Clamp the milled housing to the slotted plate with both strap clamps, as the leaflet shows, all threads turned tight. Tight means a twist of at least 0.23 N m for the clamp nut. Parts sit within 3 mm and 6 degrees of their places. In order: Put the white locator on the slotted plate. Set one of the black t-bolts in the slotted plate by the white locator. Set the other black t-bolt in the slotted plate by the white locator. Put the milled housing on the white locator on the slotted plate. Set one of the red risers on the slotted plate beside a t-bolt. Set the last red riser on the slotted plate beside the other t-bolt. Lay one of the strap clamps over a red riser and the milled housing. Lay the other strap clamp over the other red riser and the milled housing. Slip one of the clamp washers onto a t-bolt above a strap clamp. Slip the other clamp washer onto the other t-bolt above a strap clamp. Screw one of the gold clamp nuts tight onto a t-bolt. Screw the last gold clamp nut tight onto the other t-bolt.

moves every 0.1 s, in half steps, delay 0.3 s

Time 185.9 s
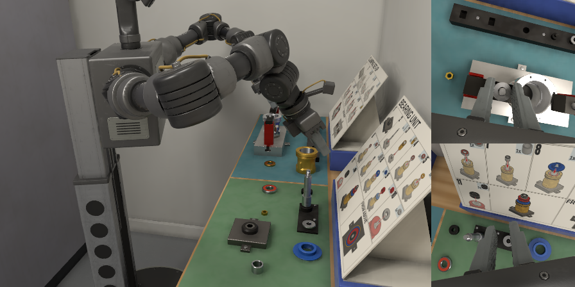C523 R563596460554584510519500402018e486543408 L558617629548587488475500403023e493539687

hold
L500500500500500500510
hold
hold
hold
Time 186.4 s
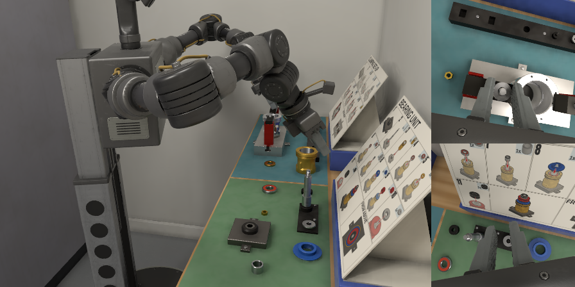C523 R563596460554584510519500402018e486543408 L558618629548587488475500403023e494540687

L496492501
L492474503
L489462504
L486462503
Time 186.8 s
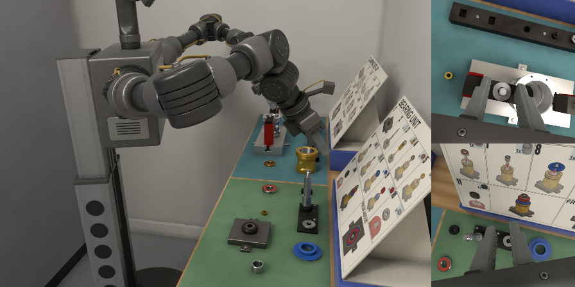C523 R563596460554584510519500402018e486543408 L558618629548587488475500403033e494540687

L492472501
L496488501
hold
hold
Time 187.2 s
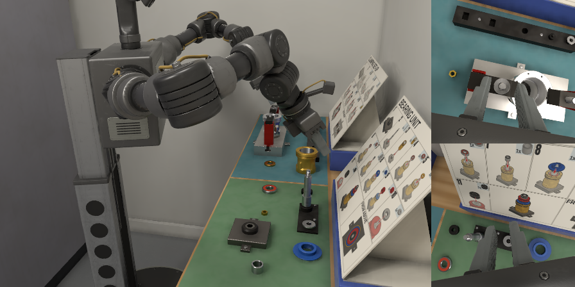C523 R563596460554584510519500402018e486543408 L556612630548587488475500403033e491537688

hold
L513504478500504500504
L528510454500508500509
L544514433500510500500e553496447
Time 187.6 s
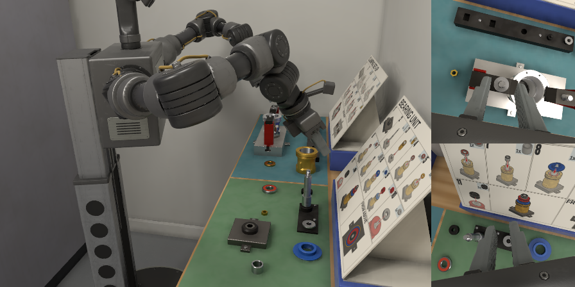C523 R563596460553584510519500402018e486543408 L556610630548587488475500403033e490536688

L551514422500512500503e558496437
L551510416500512500500e559500432
L547506413500510500500e557502428
L544504410500510500500e553500424
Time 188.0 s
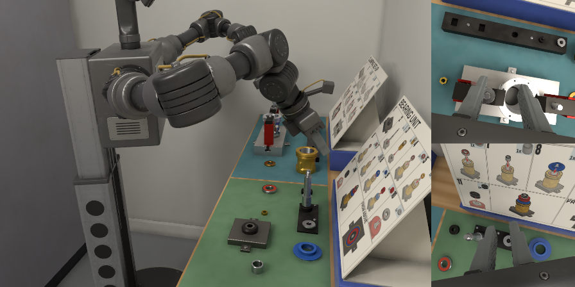C523 R563596460554584510519500402018e486544408 L561612622547587485470500405042e497536682

L542504409499510498500e548504426
L537518412499510498500e543512429
L535536419500510500500
L533554426500512500500
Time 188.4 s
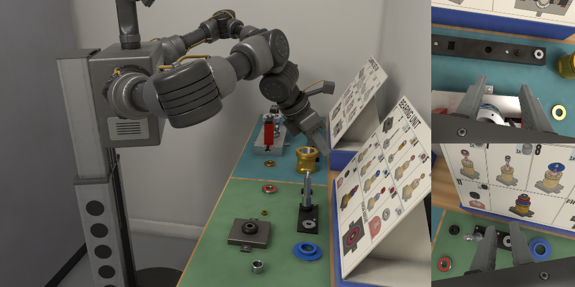C523 R563596460554584510519500402018e486543408 L571614604545587482463500407045e510535666

L533562433500510500500
L531564444499508498500
L526562454499508498500
L518552472
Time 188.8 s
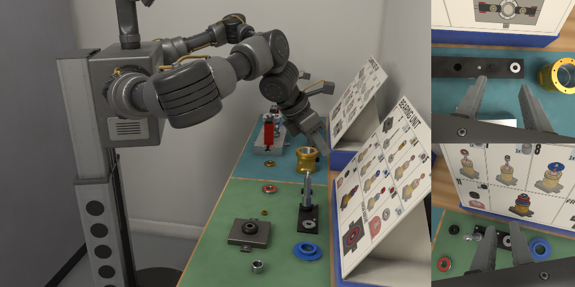C523 R563596460554584510519500402018e486543408 L579621586544587478455500411045e519540651

L510540488
L506524498
L502512499
hold
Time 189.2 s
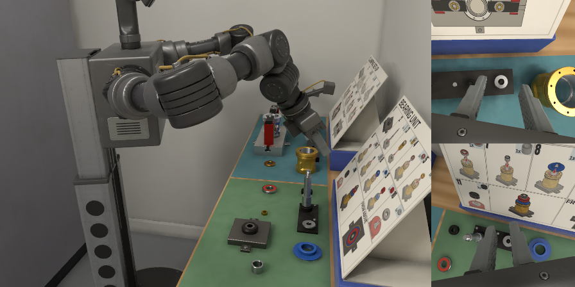C523 R563596460553584510519500402018e486543408 L585634576543587476451500413045e524550641

L500500500
hold
hold
hold
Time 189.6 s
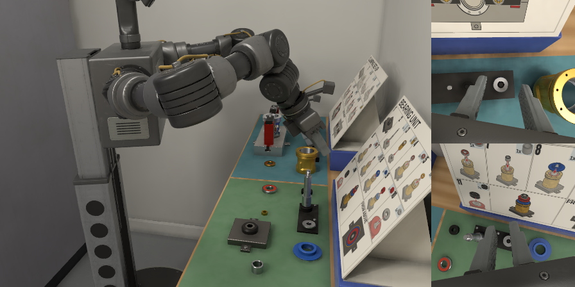C523 R563596460554584510519500402018e486543408 L586637575543587476451500413045e525553640

hold
L504516499
L508530497500502500496
L508536497
L505530496498500501493
L505526496
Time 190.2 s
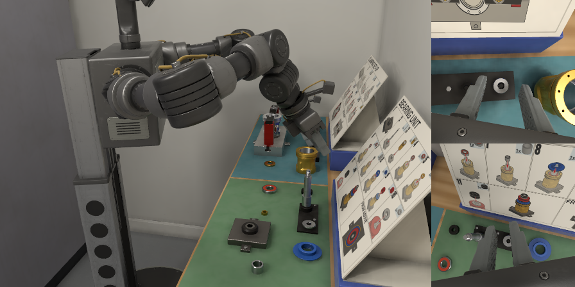C523 R563596460554584510519500402018e486543408 L586639575543587476451500413045e525554640

L503522497500500500500
L504512499
L502504499
hold
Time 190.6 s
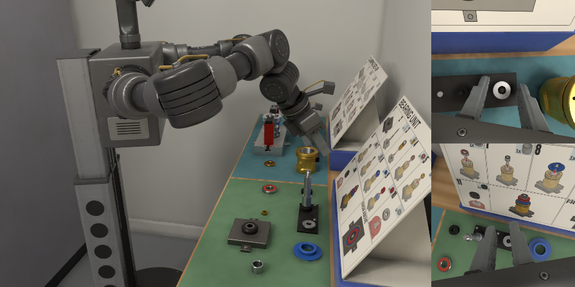C523 R563596460554584510519500402018e486543408 L588646574542587475450499413038e526559638

L498500501500500500497
hold
L500500500500500500462
hold
hold
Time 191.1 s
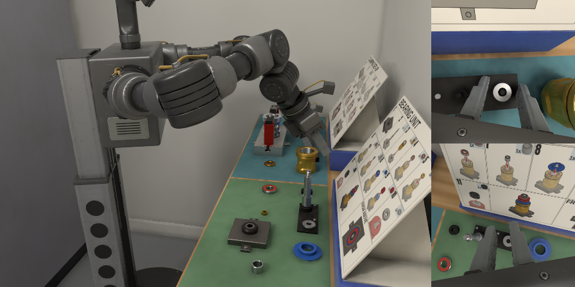C523 R563596460554584510519500402018e486543408 L588647574542587475450500413038e526560637

hold
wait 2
L500484500
L499464503
L489446510e493458517
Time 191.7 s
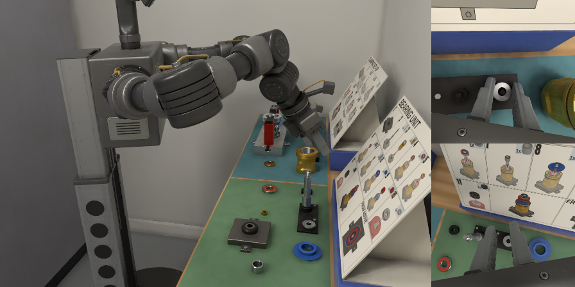C523 R563596460554584510519500402018e486543408 L588647574542587475450500413023e526560637

L476438521e487446530
L458434536
L445434549
L441434555
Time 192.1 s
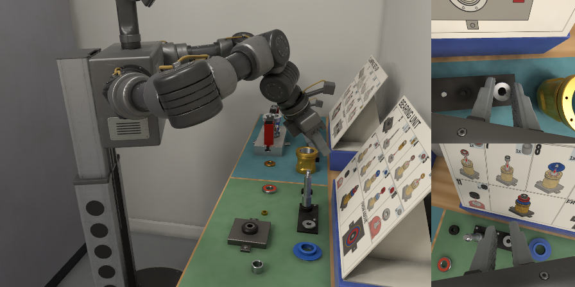C523 R563596460553584510519500402018e486543408 L587640575543587475450500413023e525555639

L441436555
L440436553
L439436554
L439438554
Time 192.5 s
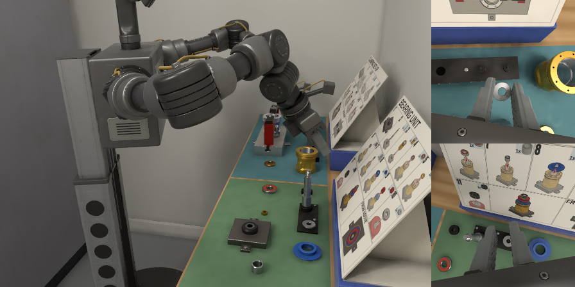C523 R563596460554584510519500402018e486544408 L577626584543587475450500413023e519544652

L444446550
L458474536
L476504521
L491516510
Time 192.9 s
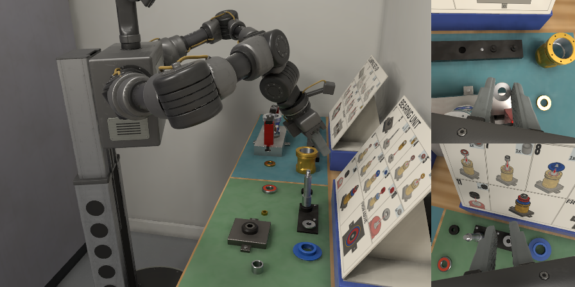C523 R563596460553584510519500402018e486544408 L564613595543587475450500413023e510535666

L497510503
hold
hold
hold
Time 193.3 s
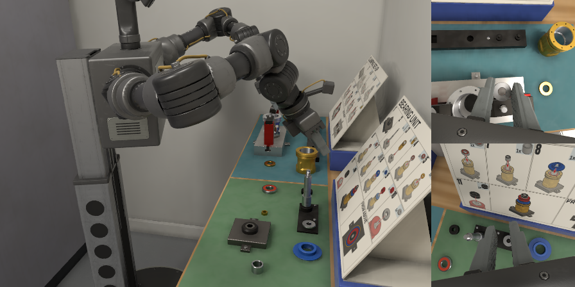C523 R563596460554584510519500402018e486544408 L558611601543587475450500413023e505534672

hold
hold
hold
L482502502e494490502
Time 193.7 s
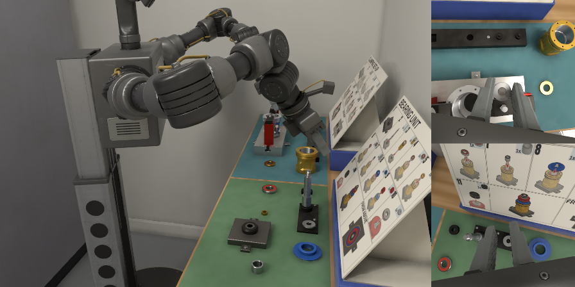C523 R563596460554584510519500402018e486544408 L558611601542587475450500413023e505534672

L465506504e492492507
L465508504
L474510503
L488508502
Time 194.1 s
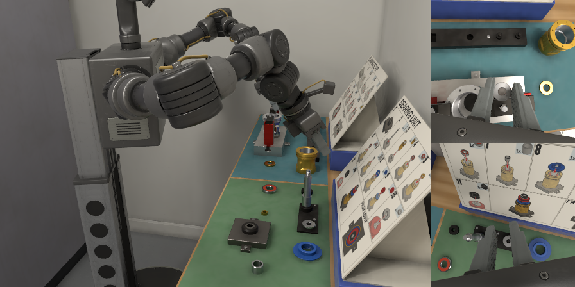C523 R563596460553584510519500402018e486544408 L557612601542587475450500413023e505533672

hold
hold
hold
hold
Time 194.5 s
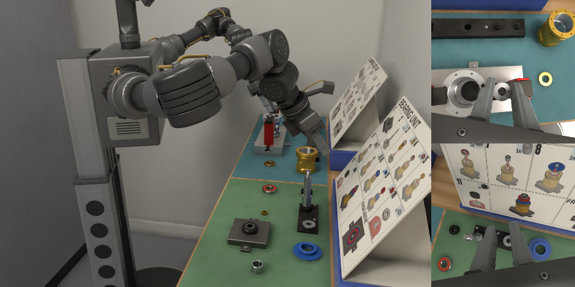C523 R563596460554584510519500402018e486543408 L551613601543587475450500413023e504533674

L498500501502500499500
L498502501
L499504498
L500504500
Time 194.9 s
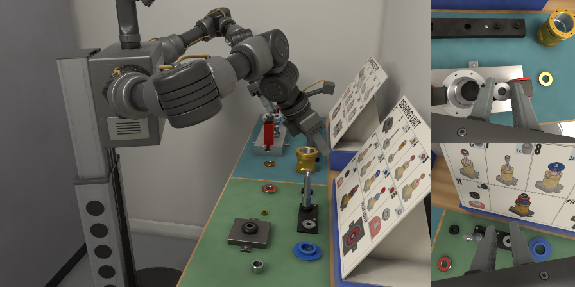C523 R563596460554584510519500402018e486543408 L551613601543587475450500413023e504533674

L500504500
L498504501
L498506501
hold
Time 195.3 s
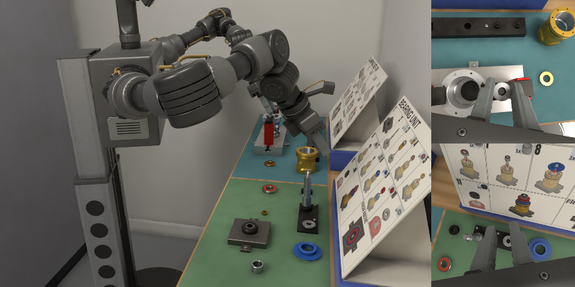C523 R563596460554584510519500402018e486543408 L551614601543587476450501413023e504534673

L500506500
L500508500
L500510500
L500510500
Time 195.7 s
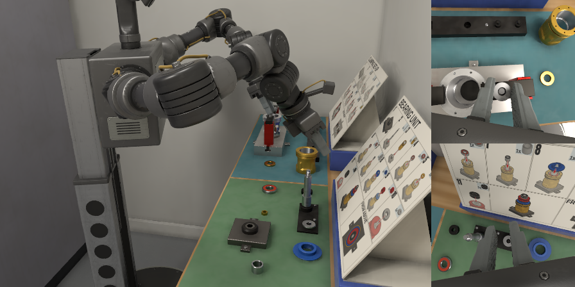C523 R563596460554584510519500402018e486543408 L551615601543587476450501413023e504534673

L500510500
L500508500
hold
hold
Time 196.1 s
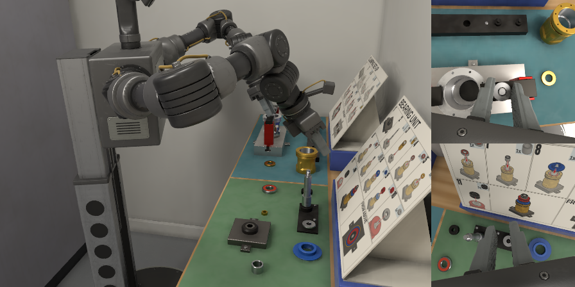C523 R563596460554584510519500402018e486543408 L551618601543587476450500413023e505536673

hold
L500500500500500500511
hold
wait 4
L496490501
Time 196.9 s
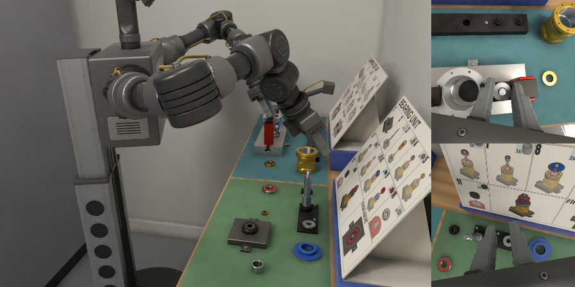C523 R563596460554584510519500402018e486543408 L551618601543587476450500413023e505537673

L493474505
L489462506
L489462506
L491474505
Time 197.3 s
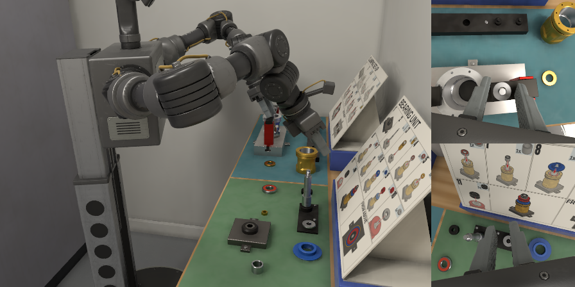C523 R563596460553584510519500402018e486543408 L551618601543587476450500413034e505536674

L496488501
hold
hold
hold
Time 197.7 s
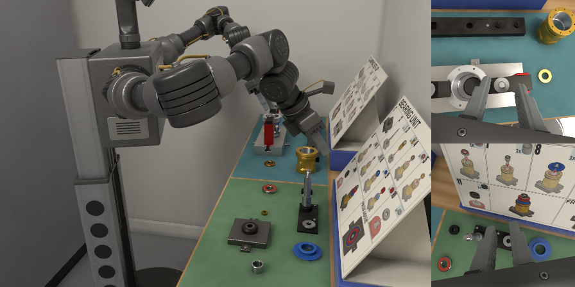C523 R563596460554584510519500402018e486543408 L549611603543587476450501413034e502532675

L503498508499490503500
L507498513498480505500
L509498518496472506500
L510498522494466508500e499486492
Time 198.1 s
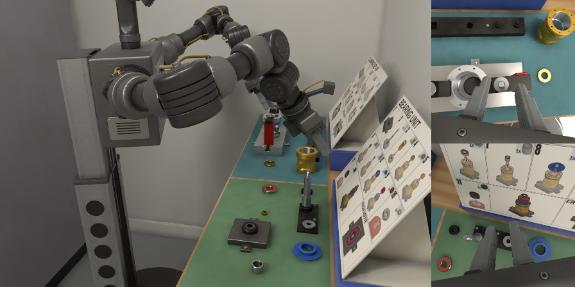C523 R563596460553584510519500402018e486543408 L549610603543587476450500413034e502531675

L511496524494464508500
L511496526495464510503
L512498528495464510500
L513498529494464508500
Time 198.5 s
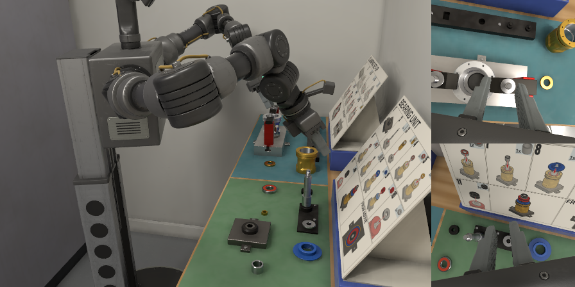C523 R563596460553584510519500402018e486543408 L550610606543588481468496405034e502530674

L514498533494464508500
L515498535495464510500
L516498539495464510500
L517500541494464508500
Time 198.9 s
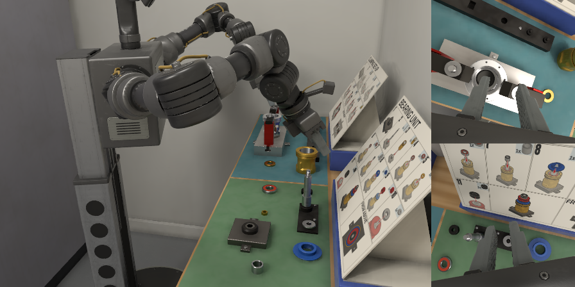C523 R563596460554584510519500402018e486543408 L553609612540591489494490401037e502528673

L516500545494464508500
L517500547494464508500e495496504
L518500549494464508500
L518500549494464508500
